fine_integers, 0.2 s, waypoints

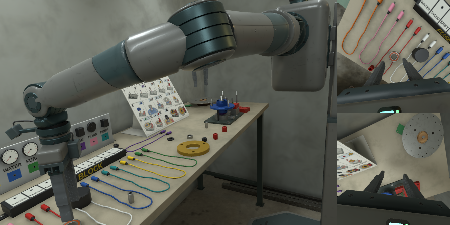R 631 -309 185, 0 0 -100, -50 -86 0, 69. L 427 792 68, 1 0 -100, 71 -71 0, 65. Base. Camera -67 1048 394, 56 -79 -24, -82 -56 -9
63074,-30946,18473,30290,-8165,-5,6865,42689,79178,6813,28992,12038,70,6517,0,0,0

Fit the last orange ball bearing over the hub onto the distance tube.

63068,-30955,18475,30291,-8163,-2,6865,42993,79192,5449,28995,12037,61,6517,-19,-20,-1
